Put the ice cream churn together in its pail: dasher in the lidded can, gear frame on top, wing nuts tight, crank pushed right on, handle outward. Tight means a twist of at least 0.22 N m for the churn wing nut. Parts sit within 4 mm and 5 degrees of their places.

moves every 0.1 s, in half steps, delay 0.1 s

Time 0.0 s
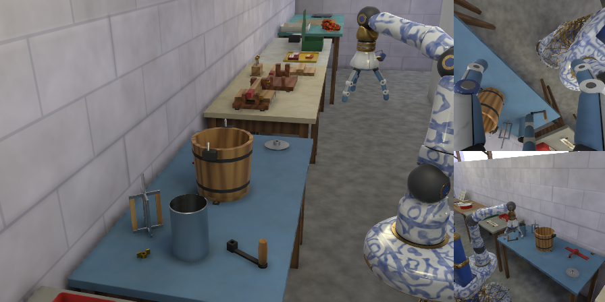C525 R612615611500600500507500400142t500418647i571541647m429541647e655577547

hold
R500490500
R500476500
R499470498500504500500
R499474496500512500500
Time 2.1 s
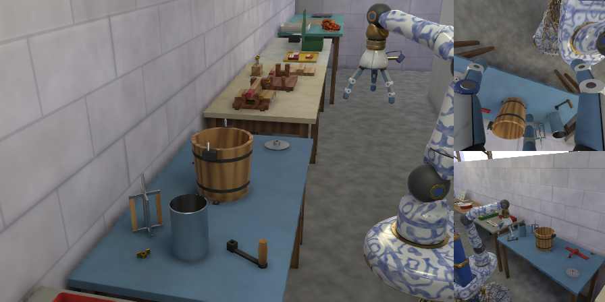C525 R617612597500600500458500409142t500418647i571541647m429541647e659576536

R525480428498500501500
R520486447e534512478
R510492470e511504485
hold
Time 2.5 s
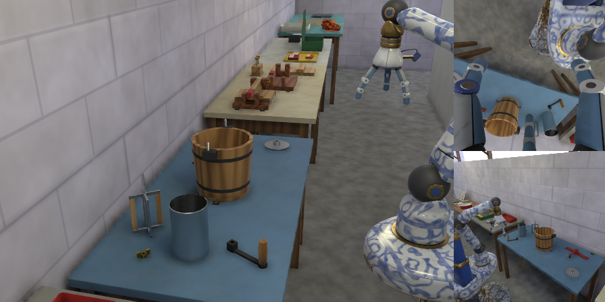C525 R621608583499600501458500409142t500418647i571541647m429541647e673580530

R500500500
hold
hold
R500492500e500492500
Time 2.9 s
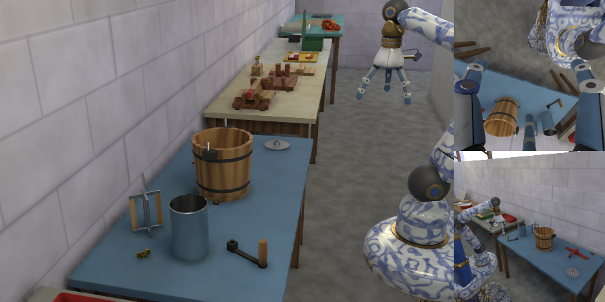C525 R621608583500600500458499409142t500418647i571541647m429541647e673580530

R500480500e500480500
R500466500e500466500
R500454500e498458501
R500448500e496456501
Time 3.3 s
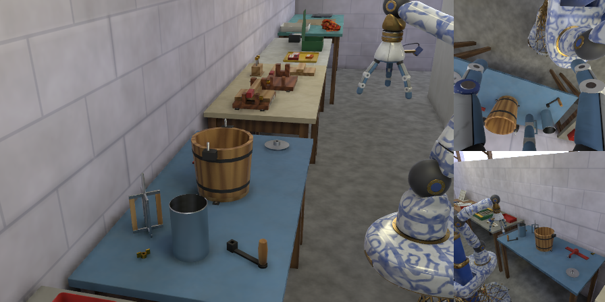C525 R621602583500600500458499409142t500418647i571541647m429541647e673576530

R500452500e498458501
R500456500e498458501
R500458500e500458500
R500460500e500458500
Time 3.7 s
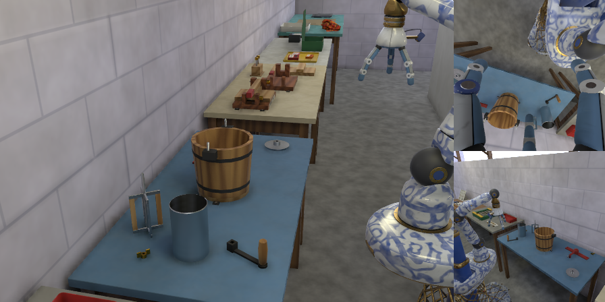C525 R621593583500600500458499409142t500418647i571541647m429541647e672567530

R500460500e500458500
R500460500e500458500
R500458500e500458500
R500458500e500458500
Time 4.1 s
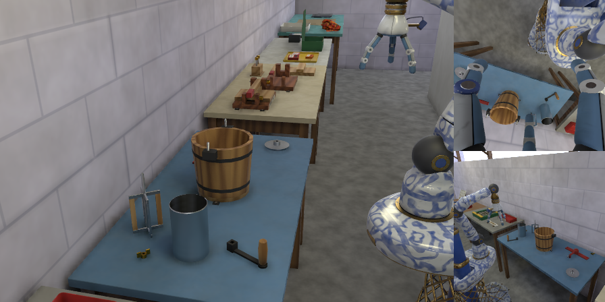C525 R621583583500600499458499409142t500418647i571541647m429541647e672558530

R500462500e503458501
R500472500e506460500
R500484500e504476499
hold
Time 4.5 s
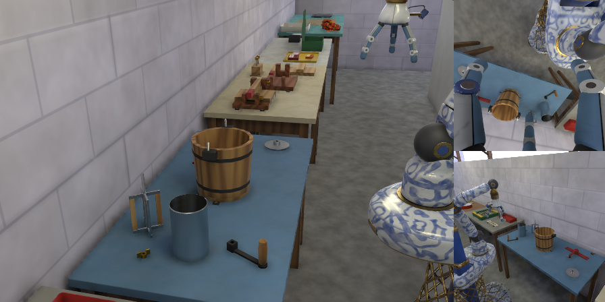C525 R621576583500600499458499409142t500418647i571541647m429541647e673549530

hold
B501500500
B505498497
B511496493
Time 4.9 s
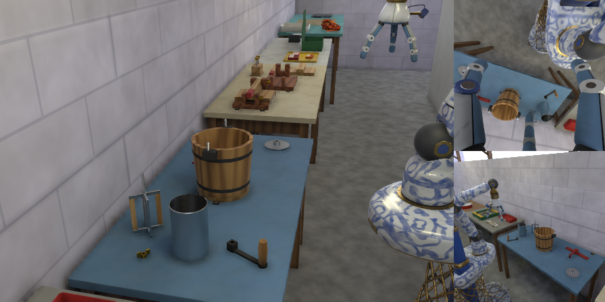C525 R621576583500600500458499409142t500418647i571541647m429541647e673548530

B518493489
B524490485
R498500501 B531488481
B536486478
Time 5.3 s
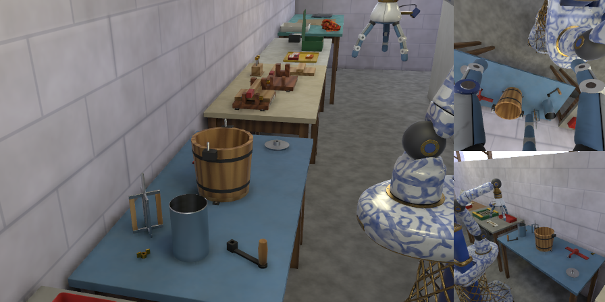C525 R615576587499600500455499411142t500418647i571541647m429541647e665548531

B541484476
B544482473
B547480471
B549479470
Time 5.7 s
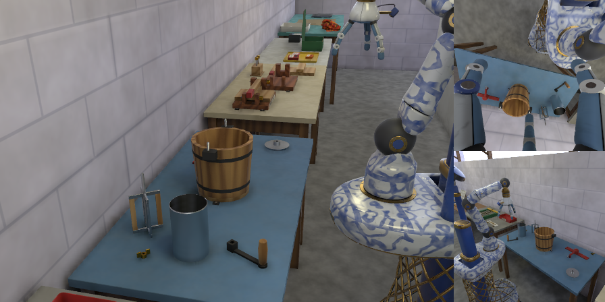C525 R603576594499600500449499414142t500418647i571541647m429541647e648548536

B551480469
B551480469
B549480470
B547480471
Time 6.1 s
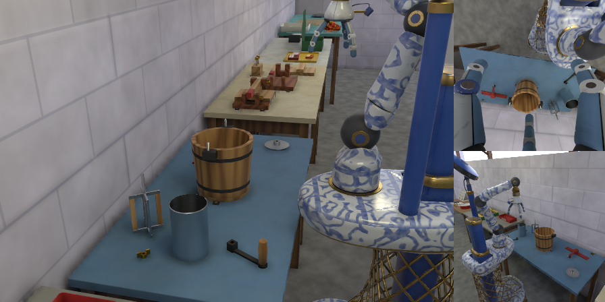C525 R587576607499600500441499419142t500418647i571541647m429541647e627548545

B544482473
B541484475
B536486478
B531488481
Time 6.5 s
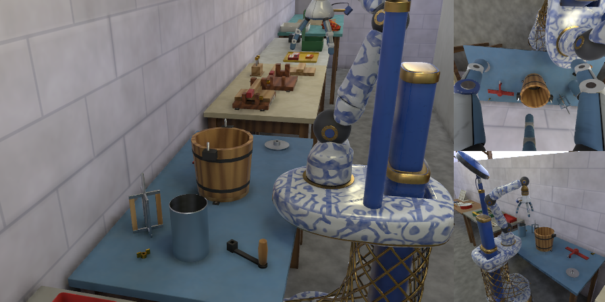C525 R572576620500600500434499425142t500418647i571541647m429541647e609548554

B525490485
B518493489
B511496493
hold
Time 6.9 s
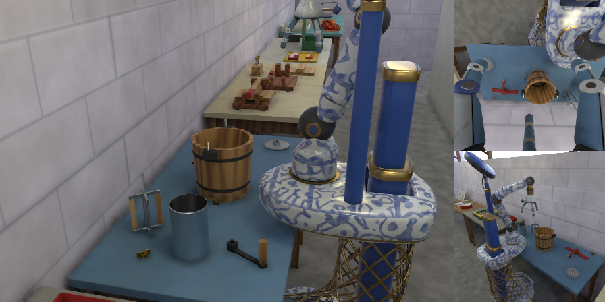C525 R566576627500600500431499428142t500418647i571541647m429541647e599548560

hold
hold
hold
hold
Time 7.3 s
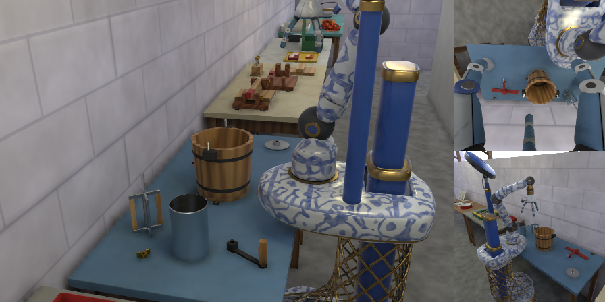C525 R566576627499600500431499428142t500418647i571541647m429541647e598548560

R480510487t500505500i495497500m505497500
R455522475t500511500i491495500m509495500
R433534462500498500500t500505501i494497502m506497502
R419540455500494500500t500516503i479488504m521488504
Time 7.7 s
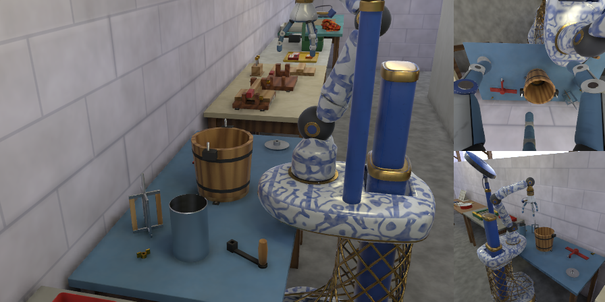C525 R562578624500600500431500428136t500424647i566538647m434538647e598548559

R413544451500486500500t500500499i498499499m502499499
R413544449499480503500t500499498
R415544448499478503500t500496498i508504497m492504497
R418544445499474503500t500513502i484491501m516491501
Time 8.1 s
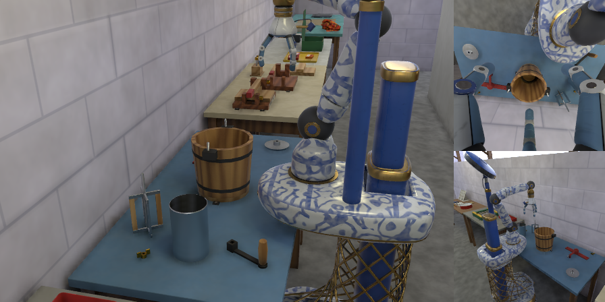C525 R542589613500600500439500421123t500429647i559534647m441534647e598548558

R419546438498472501500t500501500i501501500m499501500
R422546434498472501500i504502499m496502499
R424544434499470503500
R427544430499468503500
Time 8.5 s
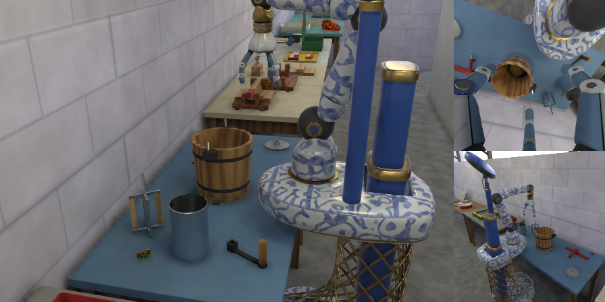C525 R525599599501600500456500410120t500431647i559534648m441534648e596547561

R430544429499466503500
R432546426499466503500
R433544424498466501500
R435544423498466501500
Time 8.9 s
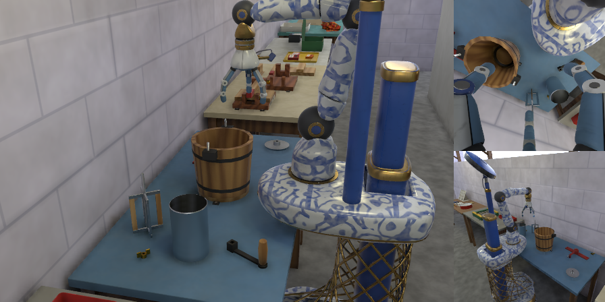C525 R510609584501600500479500402125t500430647i561535647m439535647e590545564

R434544421499464503500
R438544419499464503500
R439544419498466501500
R439544419498466501500
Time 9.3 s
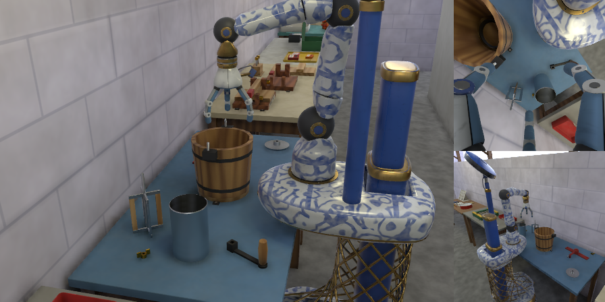C525 R497618567501600501505501400125t500430647i561535647m439535647e579542567

R439546419497466503500
R439548419497468503500
R442550420498470501500
R442552420498470501500
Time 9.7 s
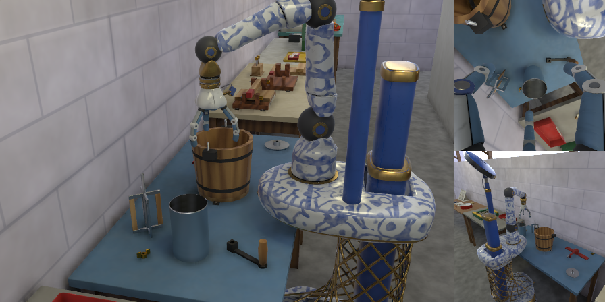C525 R486627552501600500526500403125t500430647i561535647m439535647e562541566

R445558423499472503500
R447562427499474503500
R449570432499476503500
R454578439498478501500
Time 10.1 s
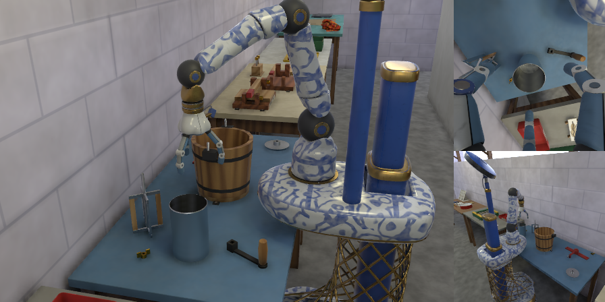C525 R473642534502600501547500412125t500430647i561535647m439535647e543544563

R468580457498484501500
R481576475499492503500
R491556488499496503500
R497534497
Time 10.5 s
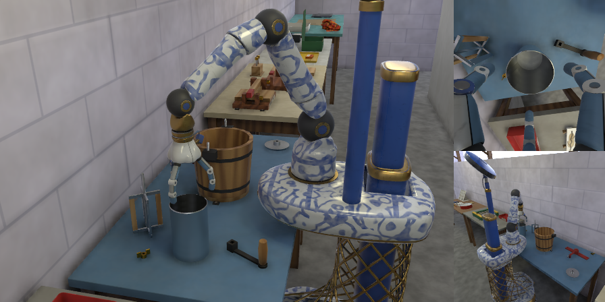C525 R467658526502600501555500417125t500430647i561535647m439535647e528551558

R500516500
hold
hold
hold
R501522504498500501500
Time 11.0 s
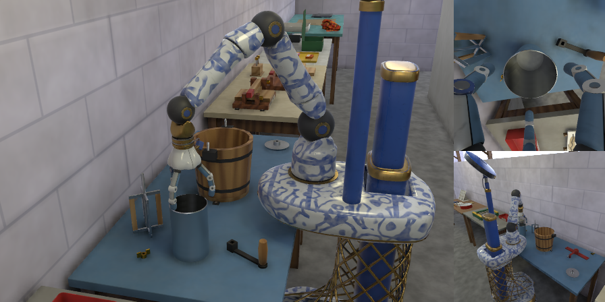C525 R467661525501600500555500417125t500430647i561535647m439535647e526552558

R504544505
R504554505
R503552503t500503500i498499500m502499500
R500540500t500505501i495498501m505498501
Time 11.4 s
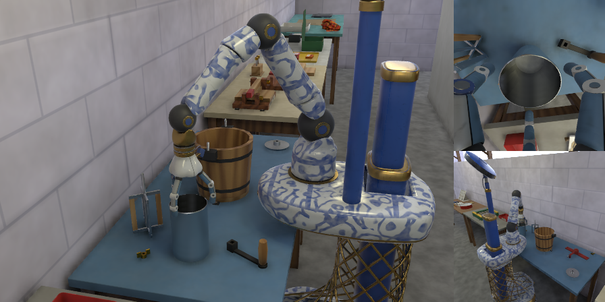C525 R468669526501600500555499417125t500430647i561535647m439535647e522554557

R500528500t500513501i485492502m515492502
Rt500501500i497499500m503499500
R500504500t500508500i489493500m511493500
R500500500t500494499i506503498m494503498
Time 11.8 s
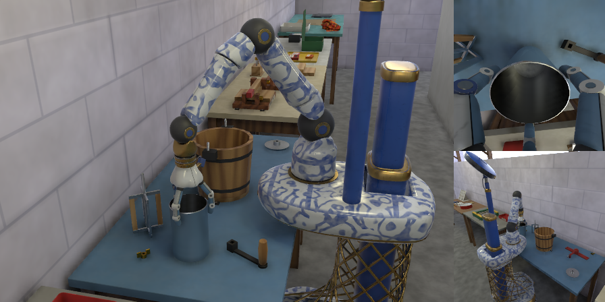C525 R468676526501600500555499417108t500438648i554531648m447531648e519556556

Rt500499499i504502499m496502499
Rt500504500i492496500m508496500
Rt500523499i470483497m530483497
Rt500536496i454473489m546473489
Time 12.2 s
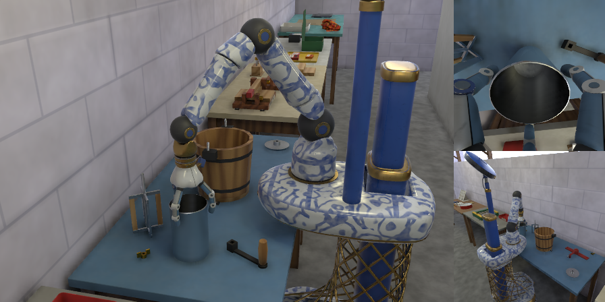C525 R468676526501600500555499417110t500437647i555532647m446531647e519556556

Rt500537494i452473486m548473486
Rt500535495i454475488m546474487
Rt500532495i457477489m542476489
Rt500527497i462480493m537479492
Rt500521499i469484496m530482496
Rt500516500i475487498m524486498
Rt500512500i480490499m520488499
R500488500t500510501i484492500m516491500
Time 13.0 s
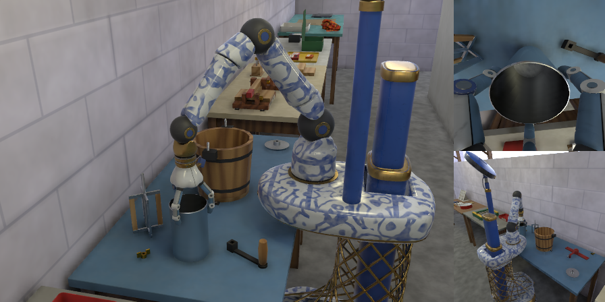C525 R468676526501600500555499417103t500440647i552529647m448530647e519556556

R500468500t500510500
R502440510500504500500t500513500i481491499m519490499
R508410525500512500500t500517499i476488498m524487497
R510398541500520500500t500519499i473486497m527485497
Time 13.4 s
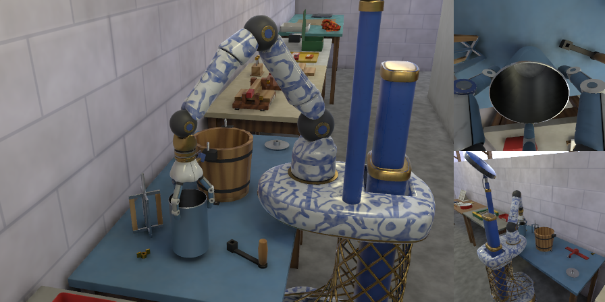C525 R468669527501600500554499416104t500440647i552530647m448530647e523554557

R515400552500524500500t500519499m528485497
R516406562499530498500m527485497
R517408569499534498500t500518499m526485497
R518410572502536499500t500517499i474487497
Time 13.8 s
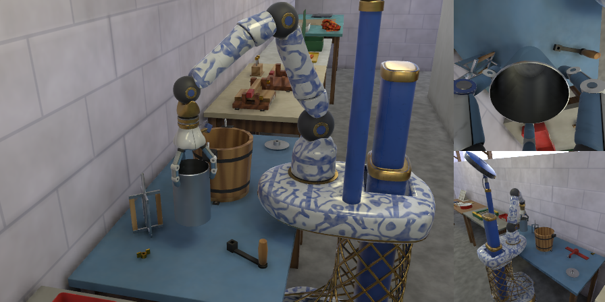C525 R471648537500600499539499408103t500440647i552530647m448530647e538546563

R519414574502538499500
R520416576502540499500i475487498m525486498
R519418581499540498500
R520422582499540498500t500516500i476488498m524487498
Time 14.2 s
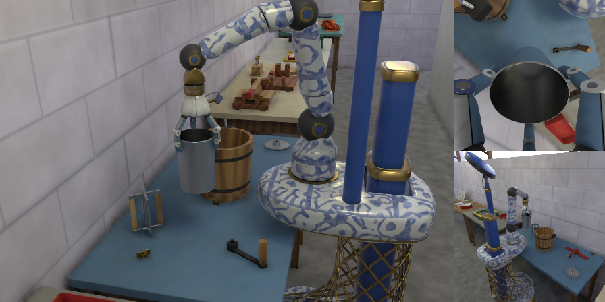C525 R475630553500600499512499401104t500440647i552530647m448530647e552542566

R522426586502542499500
R523430590502542499500
R525436594502542499500
R524446598502540499500
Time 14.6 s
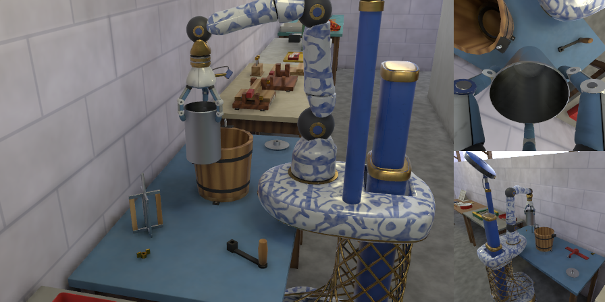C525 R479614571500600499482499402104t500440647i552530647m448530647e560541568

R526456602502538499500
R525468606500538500500
R526484608499536498500
R529500609501532497500
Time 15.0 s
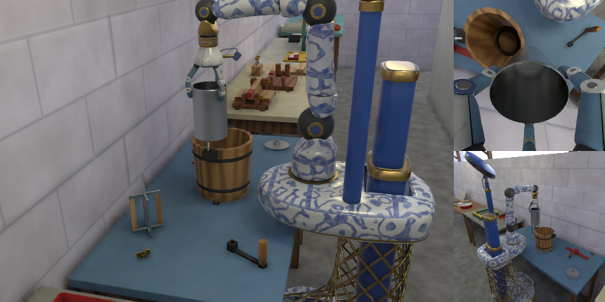C525 R484605592499600499454499411104t500440647i552530647m448530647e563541569

R528514607502528499500
R527532599502524499500
R522554588502516499500
R515572565
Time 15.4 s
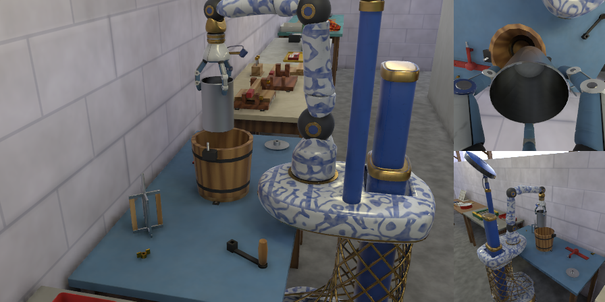C525 R490608615500600498436499423104t500440647i552530647m448530647e559542572

R509584533
R504590509
R502592499
R499590498
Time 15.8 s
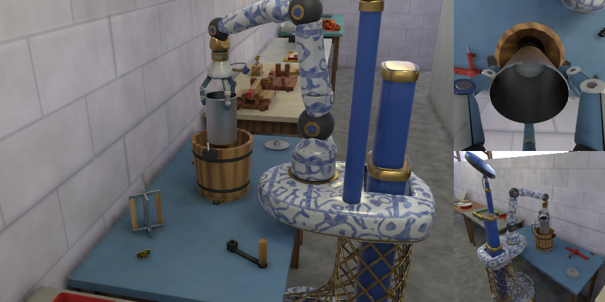C525 R492626624500600499434499425104t500440647i552530647m448529647e554542575

R499588498
R501586497
R502582499
R502566499
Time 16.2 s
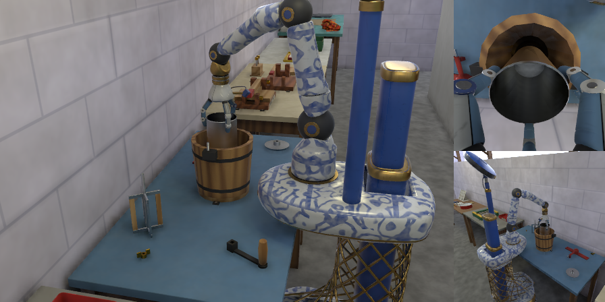C525 R493647624500600499434500425104t500440647i552530647m448530647e547544579

R500542500
R500520500
R502506499
hold
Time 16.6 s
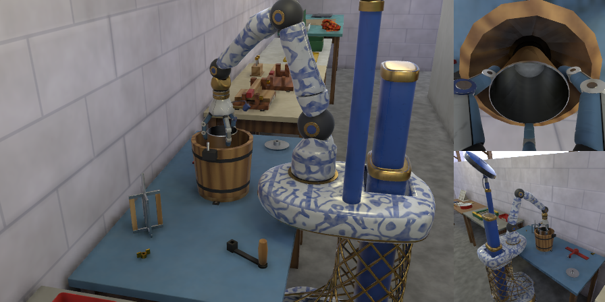C525 R493657624500600499434500425104t500440647i552530647m448530647e542546581

hold
hold
hold
R499512498
R497526499
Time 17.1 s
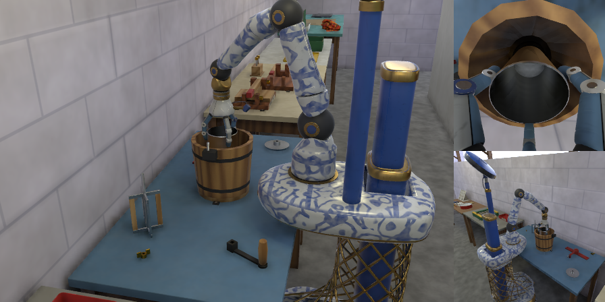C525 R493658624500600499434500425104t500440647i552530647m448530647e542546581

R497534499
R499536498
R501532497i476489499m525488498
R500526500
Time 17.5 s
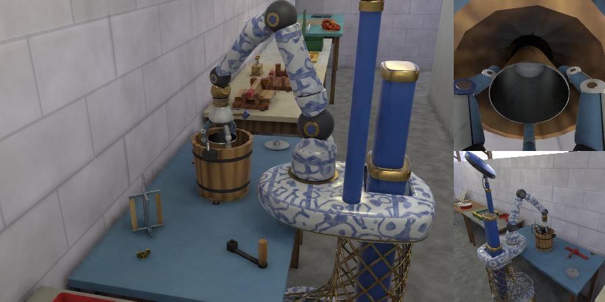C525 R492664624500600499434500425104t500440647i552530647m448530647e538548584

R500520500
R500514500i475488498
R500506500t500517499i473487497m527486497
hold
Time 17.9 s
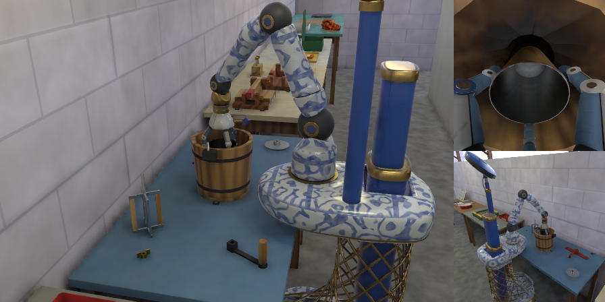C525 R493670624500600499434500425104t500440647i552530647m448530647e535549585

hold
R500502500t500509500i486493500m514493500
Rt500500501i500500501m500500501
Rt500499500i501501500m499501500
Rt500499500i501501500m499501500
Rt500499500i501501500m499501500
Rt500498500i502501500m498501500
Rt500493500i505503500m495503500
Rt500495500
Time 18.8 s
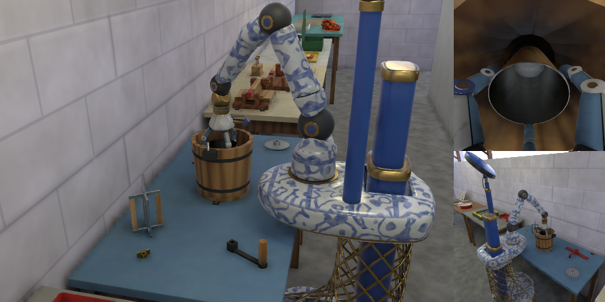C525 R493671624500600500434500425110t500437647i555531647m446531647e535549586

hold
hold
hold
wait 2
R500478500
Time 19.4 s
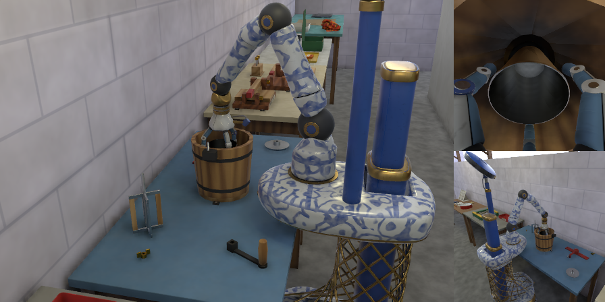C525 R493671624500600500434500425120t500432647i559533647m442534647e535549586

R499454498t500504500i499500500m501499500
R496426495t500509500i494497500m506497500
R488410487500496500500t500512500i491495500m509495500
R470410469500488500500i491495500m509495500
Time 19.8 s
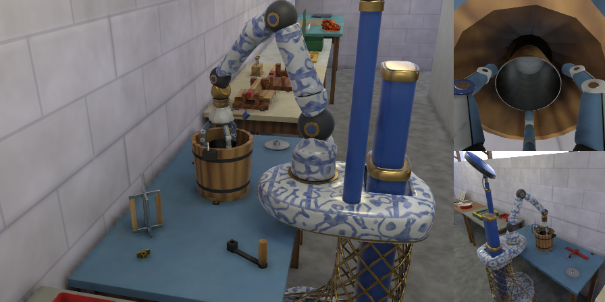C525 R492662623500600500434500425114t500436647i557533647m443533647e540547582

R454420450500482500500t500505500i491495500m509495500
R441434438499478498500t500503500i491495500m509495500
R434444432497476499500t500504500i491495500m509494500
R430454427498474501500t500506500i490494500m510494500
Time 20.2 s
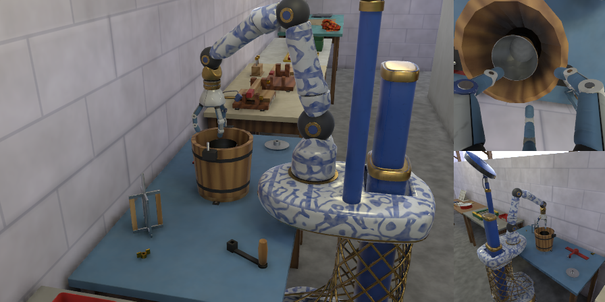C525 R485646615500600500442500419094t500445647i547527647m453527647e546544577

R429460425498472501500t500508500i490494500m510494500
R428464423498472501500t500508500i489494500m511494500
R428470423500472500500t500511499i489494499m511494499
R428476421500472500500t500512499i489494499m512493499
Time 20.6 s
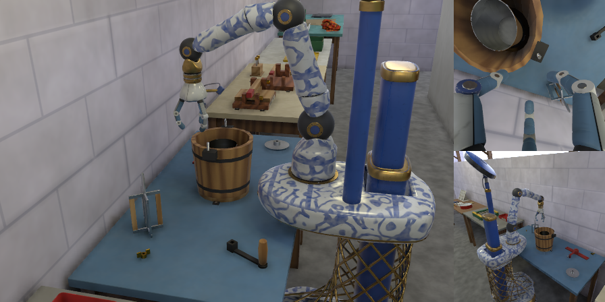C525 R468635597500600499461499408067t500453647i534520647m466520647e541545574

R427482419498472501500t500512500i489493500m511493500
R425490420498472501500t500511500i490494500m510494500
R425498420498472501500t500511500i496497500m504497500e441526481
R425510420498474501500t500512500i496498500m504498500
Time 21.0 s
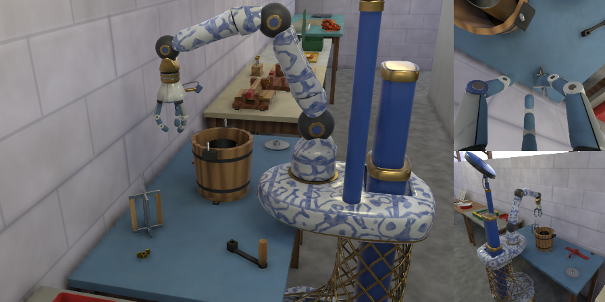C525 R452631580501600499481500402038t500468647i522512647m479512647e531549572

R428522421499476503500t500507497i489494495m511494495
R432538426499478503500t500501500i498499500m502499500
R439554434499482503500t500501500i499500500m501500500
R457566452498488501500t500511497i489494494m511494494
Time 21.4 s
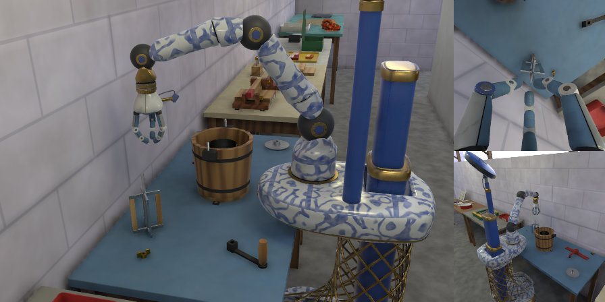C525 R438634565501600499498499400020t500479645i514508645m486508645e516557568

R477570475500494500500t500500501i502501501m498502501
R490556491501498502500t500500501i499499500m500499500
R497536499t500496503i508504504m492504504
R501516502t500499501
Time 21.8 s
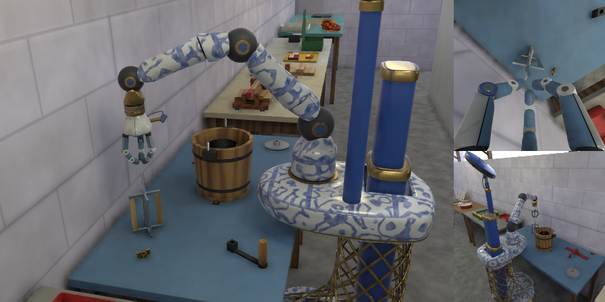C525 R430649556502600499506499400016t500481646i513507645m488507645e508564565

R501504502
hold
Rm499501500
R500502500
R502520499
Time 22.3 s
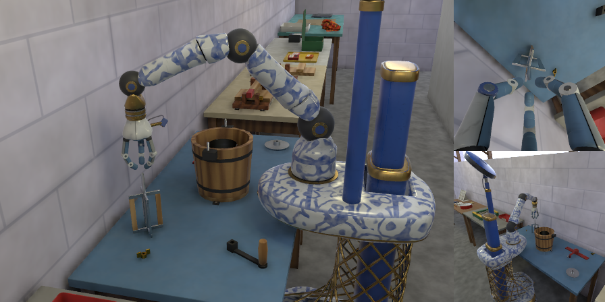C525 R430651556501600499506499400024t500480647i517510647m483509647e508564565

R502542499
R500552500
R501554502
R501554502
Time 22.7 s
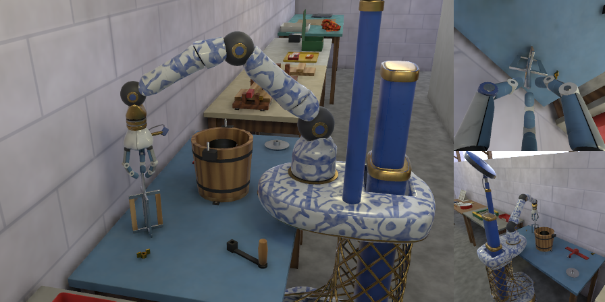C525 R431660556501600499506499400024t500480647i517510647m483510647e506566565

R500550500t500503500i497499500m503499500
R502540499t500505499i494497498m505497498
R500524500t500502500i498499500m502499500
R500510500t500505498i494497497m506496497
